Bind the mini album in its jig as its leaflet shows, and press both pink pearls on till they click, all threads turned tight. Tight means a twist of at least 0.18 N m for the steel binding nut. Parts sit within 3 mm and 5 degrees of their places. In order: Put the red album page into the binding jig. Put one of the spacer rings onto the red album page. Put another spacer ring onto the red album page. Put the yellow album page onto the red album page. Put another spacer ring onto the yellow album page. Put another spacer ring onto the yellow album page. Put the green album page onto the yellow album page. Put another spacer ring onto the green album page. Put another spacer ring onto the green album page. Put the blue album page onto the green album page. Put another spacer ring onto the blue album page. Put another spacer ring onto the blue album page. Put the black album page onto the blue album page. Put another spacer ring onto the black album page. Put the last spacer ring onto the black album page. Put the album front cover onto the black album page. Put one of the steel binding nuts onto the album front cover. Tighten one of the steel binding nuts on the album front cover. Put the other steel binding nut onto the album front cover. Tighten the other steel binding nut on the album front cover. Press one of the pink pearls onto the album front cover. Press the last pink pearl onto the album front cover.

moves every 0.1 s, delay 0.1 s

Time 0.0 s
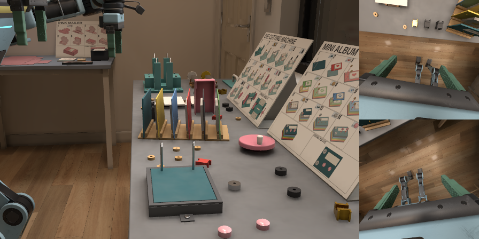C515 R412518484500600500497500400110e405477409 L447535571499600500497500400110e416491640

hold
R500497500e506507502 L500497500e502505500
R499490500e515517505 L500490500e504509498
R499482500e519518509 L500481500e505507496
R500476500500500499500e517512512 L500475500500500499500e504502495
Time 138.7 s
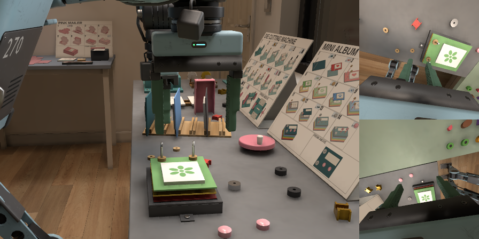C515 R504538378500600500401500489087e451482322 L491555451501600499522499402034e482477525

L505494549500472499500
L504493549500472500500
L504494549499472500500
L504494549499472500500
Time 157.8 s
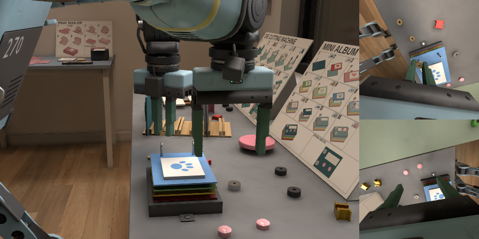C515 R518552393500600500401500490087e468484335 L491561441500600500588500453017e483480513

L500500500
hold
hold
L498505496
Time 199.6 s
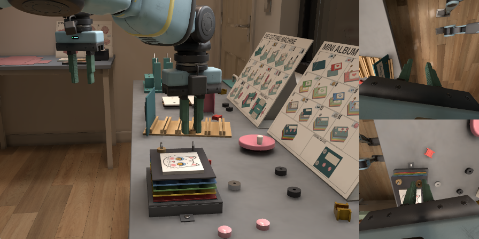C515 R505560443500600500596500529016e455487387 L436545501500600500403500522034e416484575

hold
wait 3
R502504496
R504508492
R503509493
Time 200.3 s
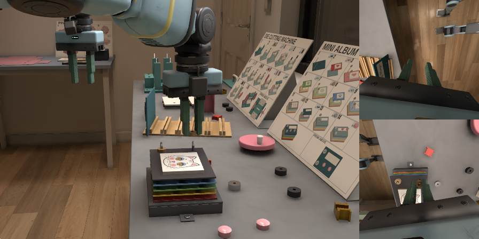C515 R505561442500600500596500529016e455487386 L436545501500600500403500522034e416484575

R501507498500499500500
R499506500
R499506501
R500511500
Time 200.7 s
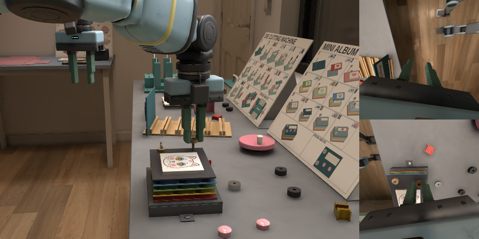C515 R505564441500600500595500530016e455489386 L436545501500600500403500522034e416484575

R500514500
R500510500
hold
R500500500
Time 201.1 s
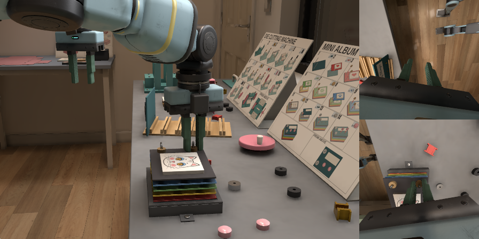C515 R506569441500600500595500530016e455492386 L436545501500600500403500522034e416484575

hold
hold
R500500500500500500518 L500500500500500500488
hold
hold
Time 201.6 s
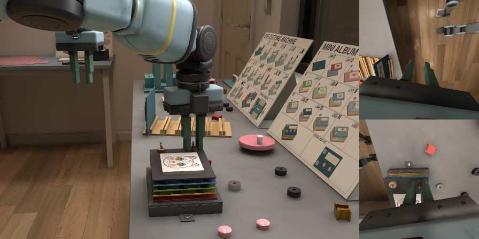C515 R505569441500600500595500530023e455492386 L436545501500600500403500522022e416484575

hold
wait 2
R500497500
R500485500 L502500500
R501472500 L507501502500499500500
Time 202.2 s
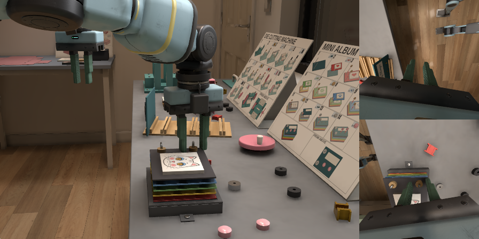C515 R505568441500600500595500530034e455492386 L436545501500600500403500522022e416484575

R500471500 L524501509500498500500
R499478500 L542501517500496500500
R500489500 L552502521500495500500e503499497
Re500495501 L554502521500495500500e506498494
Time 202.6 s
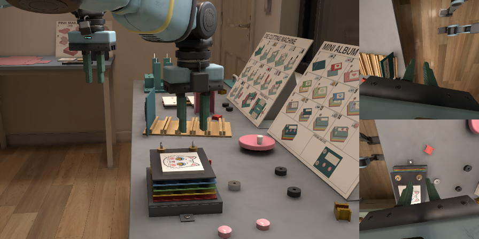C515 R505557441500600500595500530034e455486385 L446545505500600500402500519022e416485575

R500500500 L554501520500496499500
L551501520501496499500
L541502516501496499500
L529501511
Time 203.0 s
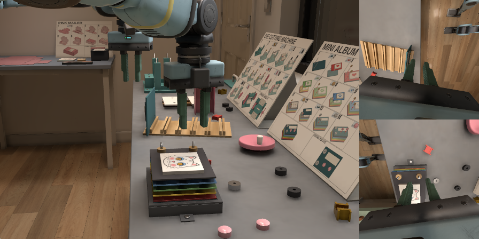C515 R506556441500600500595500530034e455484385 L469546513500600500401500513022e420485571

L515500505500499499500
hold
L500500500
hold
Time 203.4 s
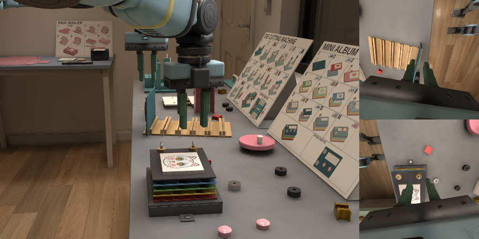C515 R506556441500600500595500530034e455484385 L477546516500600500401500510022e422486569

hold
L500514501
L500528501500500501500
L500531501
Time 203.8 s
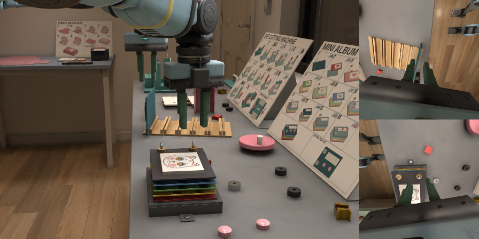C515 R506556441500600500595500530034e455484385 L477549516501600500401501510022e422487569

L501524500
L500513500
hold
hold
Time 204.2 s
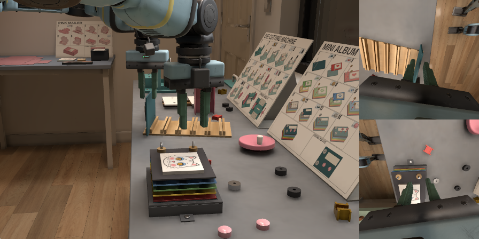C515 R506556441500600500595500530034e455485385 L477559517500600500401500510022e422492568

hold
L500500500500500500478
hold
hold
hold
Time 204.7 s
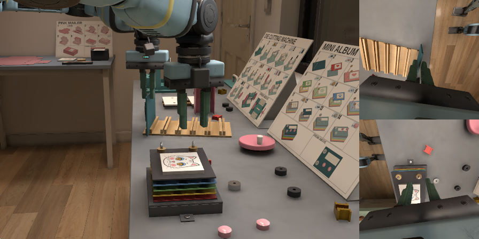C515 R506556441500600500595500530034e455484385 L477559517500600500401500510004e422492568

hold
hold
R500499500500500500490 L500484500e499489501
R500498500 L500466500
R500497500 L500451500
